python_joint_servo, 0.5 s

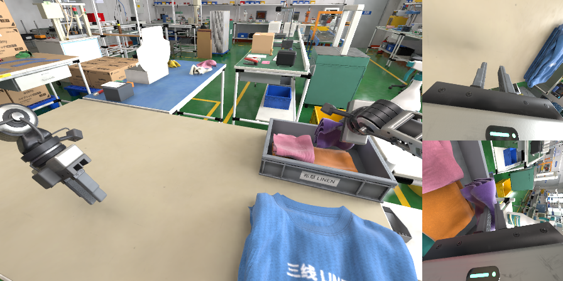R joints 83 22 -86 55 -138 42 -37, 758 -175 144, 84 1 -54, 54 1 84, 10. L joints 81 101 -90 112 -60 73 9, 306 378 91, 6 -52 -85, 9 -85 52, 26. Torso joints 355. Base. Head 20 34. Camera 123 30 447, 77 28 -57, 34 -94 0
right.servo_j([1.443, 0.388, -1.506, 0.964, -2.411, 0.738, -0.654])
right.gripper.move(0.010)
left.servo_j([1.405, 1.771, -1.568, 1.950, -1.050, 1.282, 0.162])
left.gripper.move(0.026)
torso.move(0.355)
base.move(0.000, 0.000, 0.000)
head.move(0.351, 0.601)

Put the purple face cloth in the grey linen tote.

right.servo_j([1.430, 0.421, -1.510, 1.029, -2.330, 0.815, -0.690])
right.gripper.move(0.006)
